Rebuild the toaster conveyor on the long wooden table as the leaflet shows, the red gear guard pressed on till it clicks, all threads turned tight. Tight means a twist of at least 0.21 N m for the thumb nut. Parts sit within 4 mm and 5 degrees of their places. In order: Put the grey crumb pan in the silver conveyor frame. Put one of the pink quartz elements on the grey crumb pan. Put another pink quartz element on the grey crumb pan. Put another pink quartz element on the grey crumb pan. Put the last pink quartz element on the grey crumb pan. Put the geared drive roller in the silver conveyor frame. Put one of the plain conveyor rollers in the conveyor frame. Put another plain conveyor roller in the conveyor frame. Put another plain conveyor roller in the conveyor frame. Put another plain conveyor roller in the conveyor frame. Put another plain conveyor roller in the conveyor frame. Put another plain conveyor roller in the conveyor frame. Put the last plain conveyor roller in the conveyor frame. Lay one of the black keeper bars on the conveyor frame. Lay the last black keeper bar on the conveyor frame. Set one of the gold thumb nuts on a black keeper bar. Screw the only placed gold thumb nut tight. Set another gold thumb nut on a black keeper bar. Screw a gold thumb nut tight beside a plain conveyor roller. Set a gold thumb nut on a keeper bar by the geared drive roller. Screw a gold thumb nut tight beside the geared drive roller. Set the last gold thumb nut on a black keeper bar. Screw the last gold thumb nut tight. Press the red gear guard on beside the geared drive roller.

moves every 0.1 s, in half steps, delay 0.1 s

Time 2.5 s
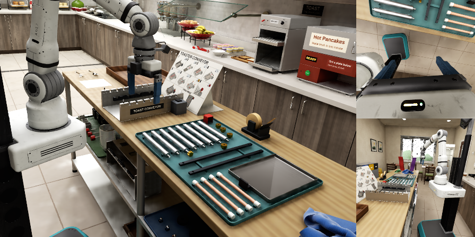C522 R481577490500600500574500433110e401483520

hold
B500500498
B499500492
B498500482
B496500469
R499500497 B495500457
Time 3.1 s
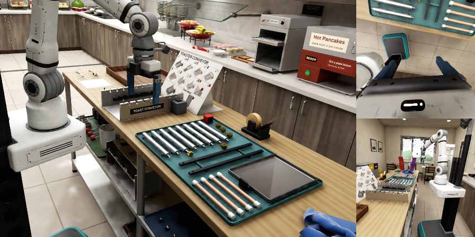C522 R480577488500600500573500432110e400483519

B494500446
B493500434
B491501424
R499500497 B491501414
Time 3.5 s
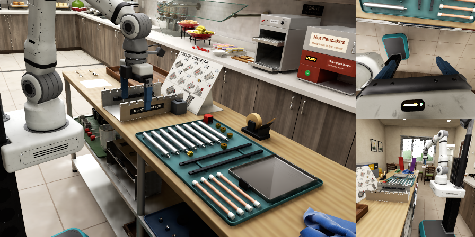C522 R475577475500600500566500425110e399483515

R497500497 B491500405
B491500396
B489502390
B489502383
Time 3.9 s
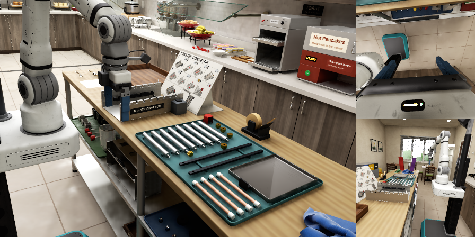C522 R463577454500600500551500414110e396483508

R497498501500502500500 B489501378
R506502496 B488503375
B485507376
B488503381
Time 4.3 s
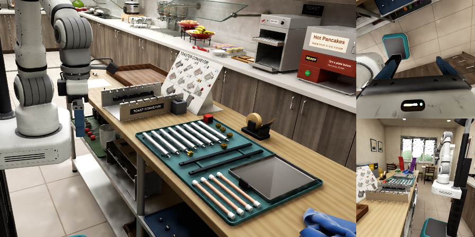C522 R436577428500600500524500403110e387483498

B490500384
B487507395
B487508400
B491502410
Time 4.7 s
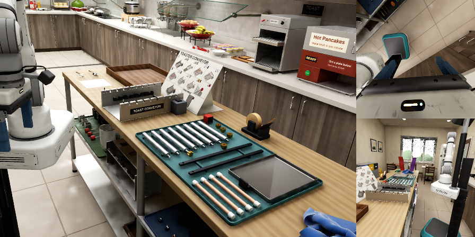C522 R411577412500600501500501400110e381483491

B491504411
R505506494 B490509423
B492507427
B494505431
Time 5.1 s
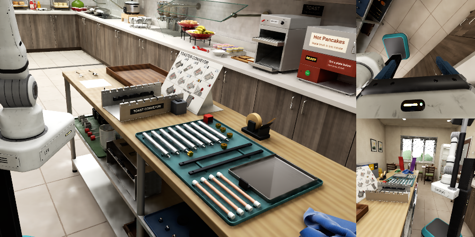C522 R386576404501600500480500402110e373483487

B493508440
R499498506 B494510451
R496492514498498499500 B497507460
R506504492 B498507467
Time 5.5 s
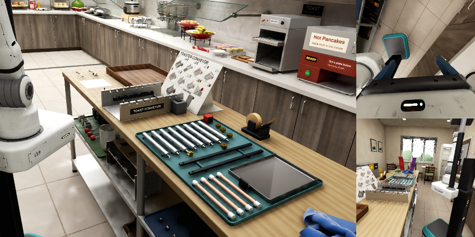C522 R369576401501600500467500406110e367483485

B498509479
R499496508
B508508494
B518508495
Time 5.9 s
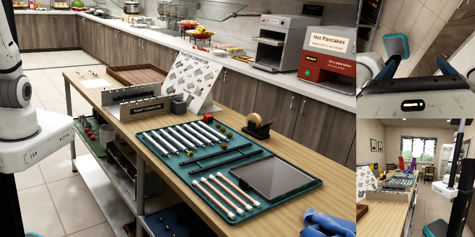C522 R364576400501600500463500407110e364483485

B528508493
B537507488
R498500499 B545506485
B550505483
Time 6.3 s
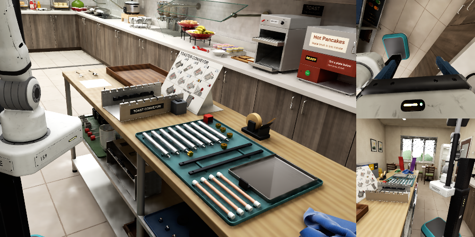C522 R379577395501600500466500406110e378483480

B553504482
B554503482
B552503482
B547502482
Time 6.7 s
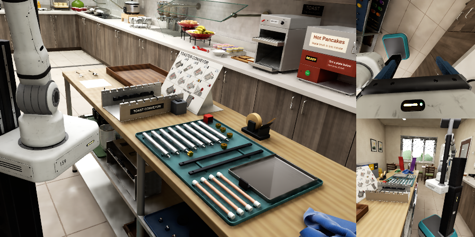C522 R397577389500600500466500406110e393483475

B539502482
B530502482
B520501482
hold
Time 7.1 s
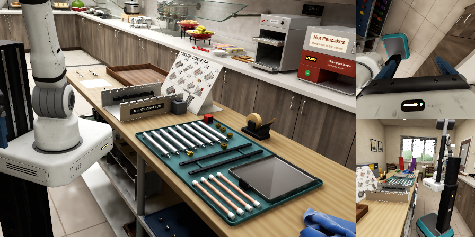C522 R410577384500600500466500406110e407483470

B504501491
B502501506
B501501522
B500501540
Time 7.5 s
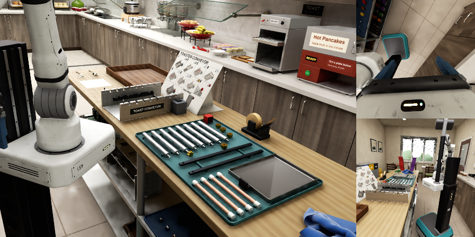C522 R410577383500600500464500407110e409483469

R502500501 B500500558
B500501572
B500501584
R502500501 B499500596
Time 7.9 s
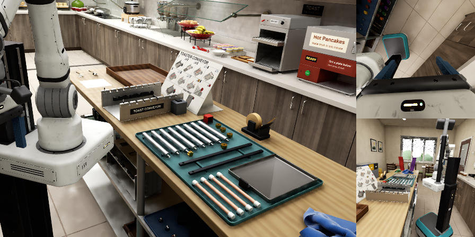C522 R424577386500600500476500403110e412483471

B500500606
B499500614
B499499621
R499500497500498500500 B498499625
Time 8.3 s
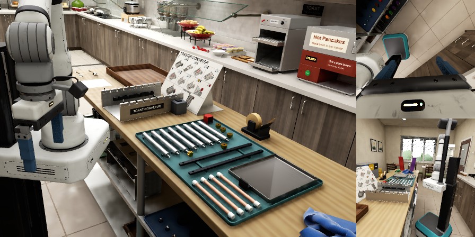C522 R443577393500600500494500400110e416483474

B500501625
B499500621
B497496615
B500501608
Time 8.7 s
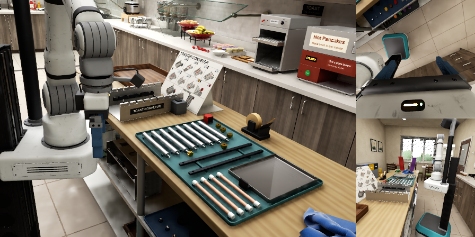C522 R467577409500600500521500402110e419483479

B502503599
B498497585
B498497577
B500502562
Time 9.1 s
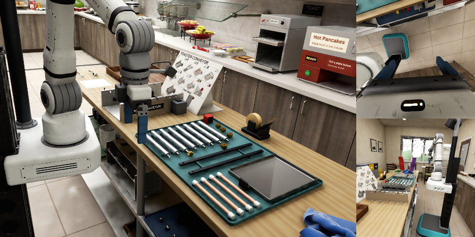C522 R483577425500600501541500409110e422483485

R505498518 B499500555
R498500499 B498498543
B499500530
R499500502500502500500
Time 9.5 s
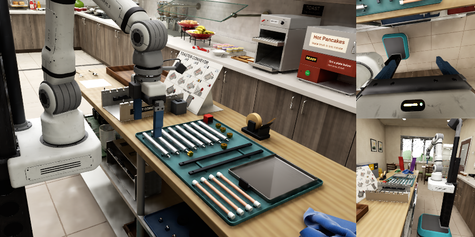C522 R489577434500600501551501414110e422483488

hold
R499500493
hold
hold
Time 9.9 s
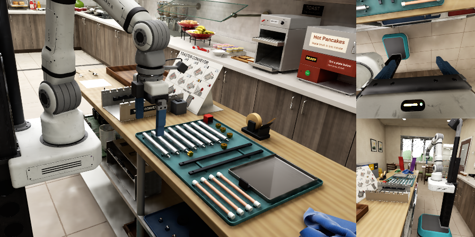C522 R490577436500600501552501414110e422483489

hold
hold
R498500499
hold
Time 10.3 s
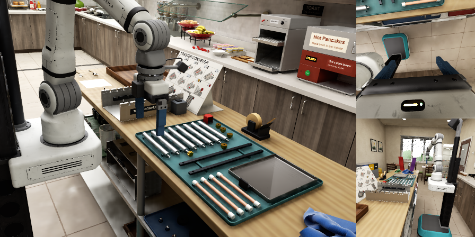C522 R490577437500600500552500414110e422483489

hold
B500500500
B504500500
B511500500
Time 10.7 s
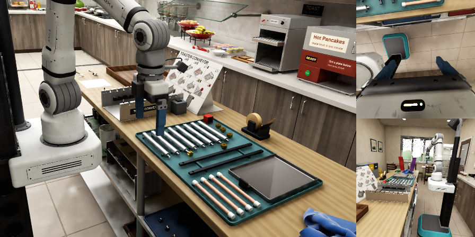C522 R490577437500600500552500414110e422483489

B516500500
B514500500
hold
hold
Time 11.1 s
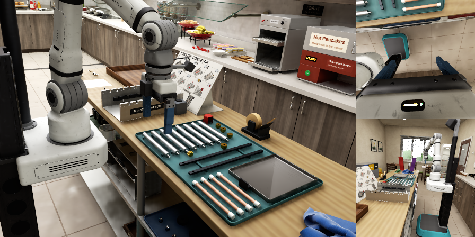C522 R495577440500600500552500415110e427483491

hold
hold
hold
hold
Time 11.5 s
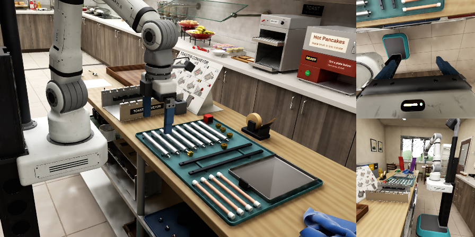C522 R495577440500600500552500415110e427483492

hold
hold
R523514508500488500460
R545530516500474500460
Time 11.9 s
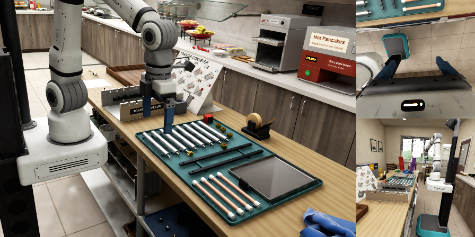C522 R496577440500600500554500416109e428483491

R574548526500458500460
R588556533500448500460
R596562536500442500460
R597564537500442500460
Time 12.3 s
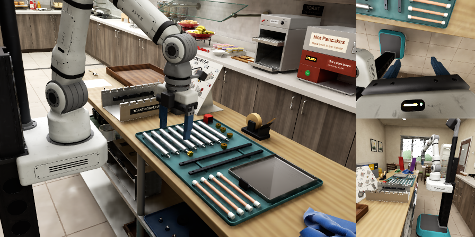C522 R510587446499600500575501434077e437485488

R597564537501442498460
R598562535501442498460
R598562535501442498468
R598564535501442498500
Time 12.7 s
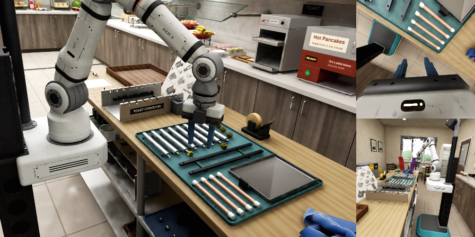C522 R529599453499600500595501469041e454492484

R597564537501442498500
R597564537501442498500
R600564536501442498500
R598564535501442498500
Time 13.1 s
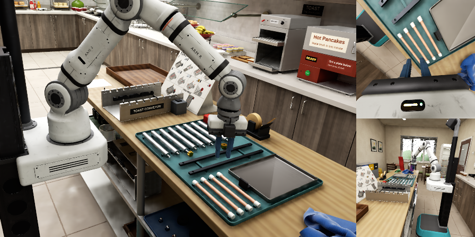C522 R551614462499600501599501514023e476506483

R594562535499444497500
R586556532499448497500
R570544525501460498500
R549530518500472500500
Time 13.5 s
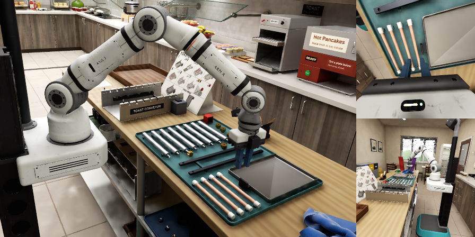C522 R568625468499600500588501547023e490520485

R525514507500484500500
hold
R500498500501500498500
hold
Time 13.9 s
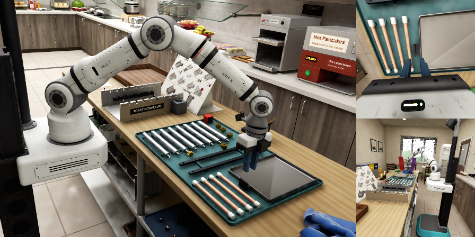C522 R571627469499600500585501553023e492523485

hold
hold
R496524505
R492548512
R489564515
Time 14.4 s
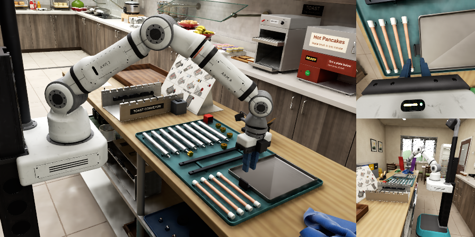C522 R571630470500600500585500553023e493524485

R492562512499500497500
R495556506
R497546503
R500528500
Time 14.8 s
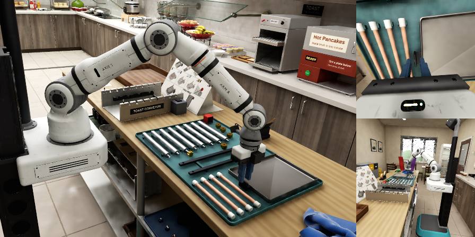C522 R569642472501600500585500553023e496528486

hold
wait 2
R500502500500500500478
hold
hold
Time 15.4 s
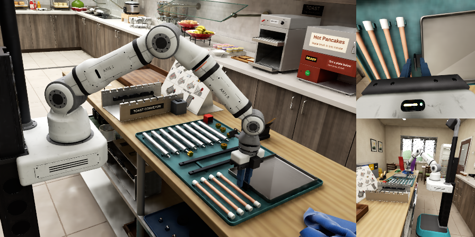C522 R569644472501600500585499553022e497529486

hold
hold
hold
hold
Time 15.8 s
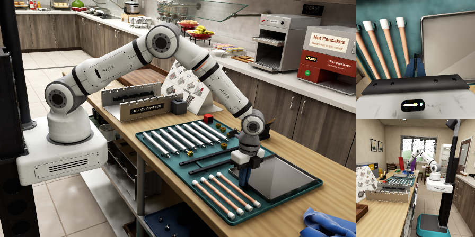C522 R569644472501600500585499553006e497529486

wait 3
R502486501498500505500
R504470502494500513500
R507450503490500517500
R508440506487500520500
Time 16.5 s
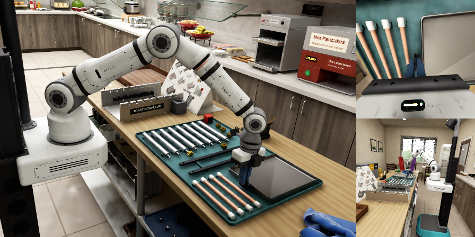C522 R570640472496600497585505553006e497529487

R514428508485500524500
R516424509484500526500
R516424509487500520500
R510430507492500514500
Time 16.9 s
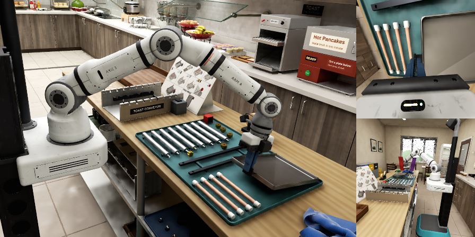C522 R572628474481597488582522552006e499532491

R505432502
R504434502500500500500
R502446501
R502462501
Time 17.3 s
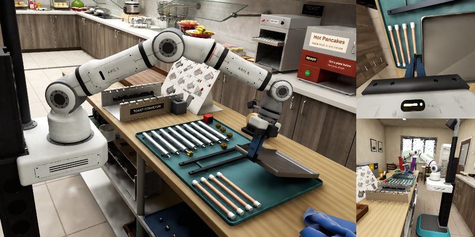C522 R573615474473595484580531551006e500533493

R502480501
hold
hold
R500498500502500496500
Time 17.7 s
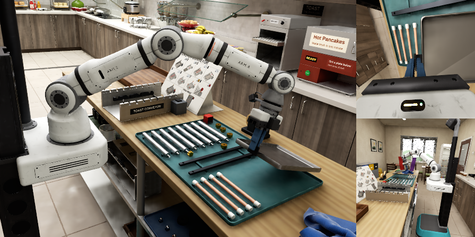C522 R573611475473595483580531551006e499531493

R500498500502500495500
hold
hold
hold
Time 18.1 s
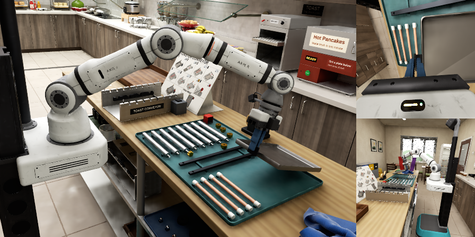C522 R573611475474595484581531551006e499531493

hold
R485486513
R470476528
R452464549502498495500
R441458559504496495500
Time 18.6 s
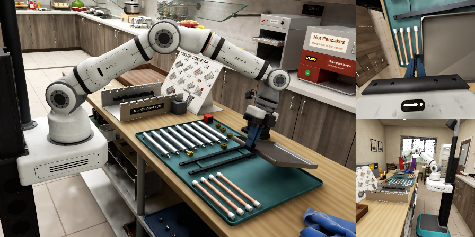C522 R569608478474595483581530551006e496527494

R430452567503496497500
R422448572
R420446576501498498500
R419446578503496499500
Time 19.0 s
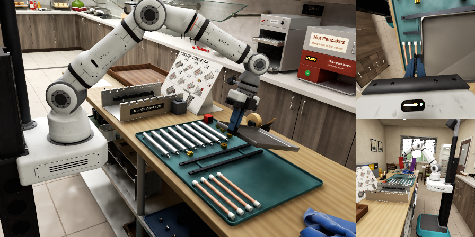C522 R555599491476596483580530553006e484511500

R419448578
R419452578503498497500
R416456579502498496500
R416460581
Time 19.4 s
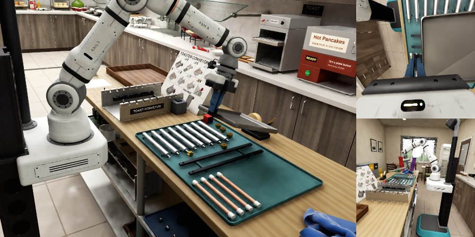C522 R538590506476596483578530555006e469499507

R415464582503498499500
R417468583
R415474582
R414478584
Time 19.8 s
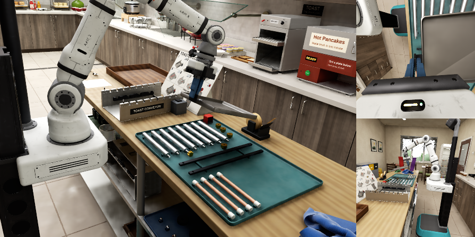C522 R521584522476595482577530556006e454490512

R413484586
R413488586503498497500
R413492586
R413496586
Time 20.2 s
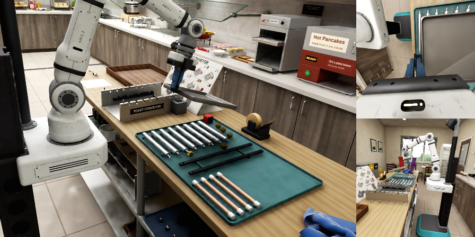C522 R503581539477596482577529557006e441486514

R413498586
R413498586
R413496586
R411496585
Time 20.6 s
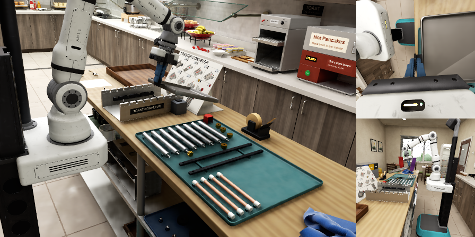C522 R485581555477596482577530557006e432484516

R412496588
R412498588
R412498588
R413498586
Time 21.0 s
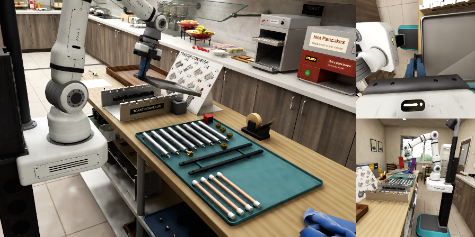C522 R464581574477596482577530557006e426484519

R413496586
R411498585503502499500
R407498581
R401498574
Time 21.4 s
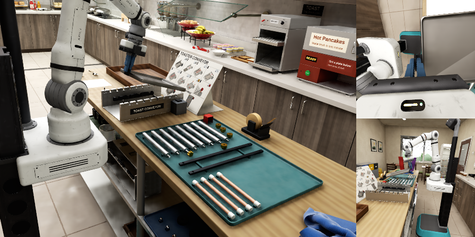C522 R446581590476595482577530556006e424484525

R395498563503502499500
R389498551503504499500
R384500538503506499500
R381500526503506499500
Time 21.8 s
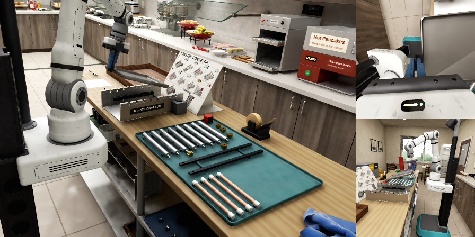C522 R424582600476595482578530554006e419485529

R379500507503506499500
R380502494503508499500
R381502482503508497500
R382500475503510497500
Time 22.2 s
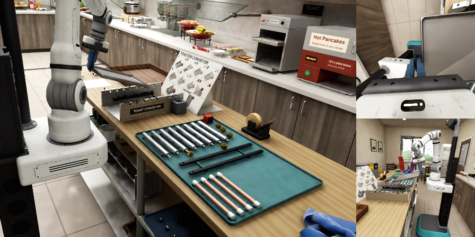C522 R400582598475595484581530550006e413484525

R384500470503510499500
R389500470503508499500
R401502471501506498500
R418500478501506498500
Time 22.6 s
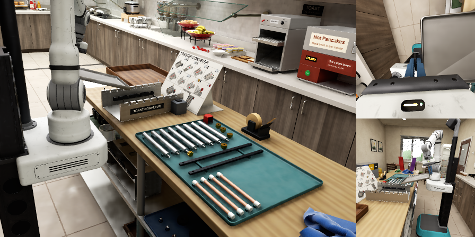C522 R378583592474596486584529546006e409483520

R439498484
R460498491503504499500
R480498495
hold
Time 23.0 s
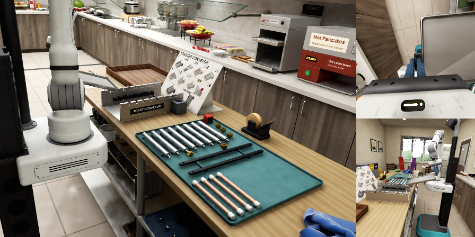C522 R369583589473595487585530543006e408483519

hold
hold
hold
R499520502
R497544501
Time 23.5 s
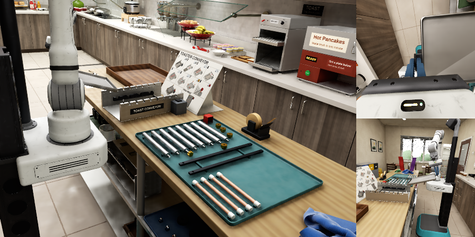C522 R369584589473595487585530543006e408483520

R497572501
R499588502500500496500
R500600500
R502602501
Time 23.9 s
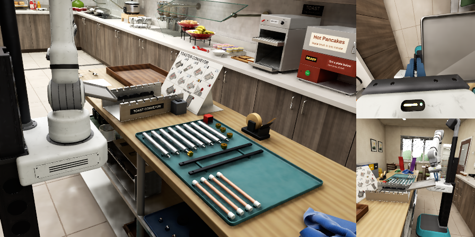C522 R368602590473595486585530543006e405485530

R503590499
R503572499
R498552504
R494538508
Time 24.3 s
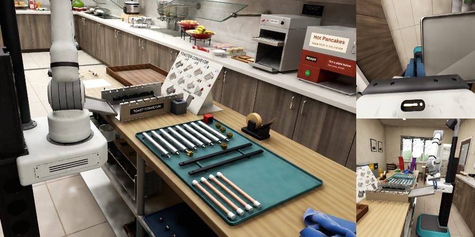C522 R368617590473595486585530543006e402489540

R490518517
R489504519
R497498512503496497500
R510498498503488497500
